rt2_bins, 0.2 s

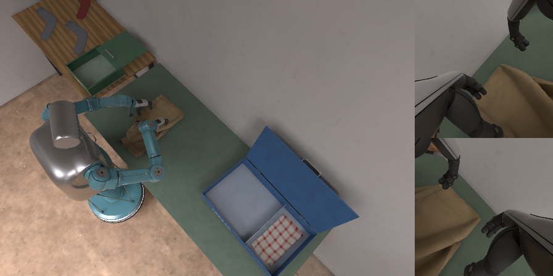R 520 -74 163, 0 0 -100, 99 16 0, 70, tips 15 4 124, 21 89 126, 4 89 125. L 517 96 162, 0 0 -100, -99 12 0, 70, tips 15 -5 124, 22 -89 126, 4 -89 125. Base. Camera 176 -845 1827, 29 28 -91, 76 -65 4

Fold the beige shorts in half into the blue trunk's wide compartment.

0 128 128 128 128 128 128 69 128 128 128 128 128 128 128 128 128 128 128 128 128 128 128 69 128 128 128 128 128 128 128 128 128 129 119 141
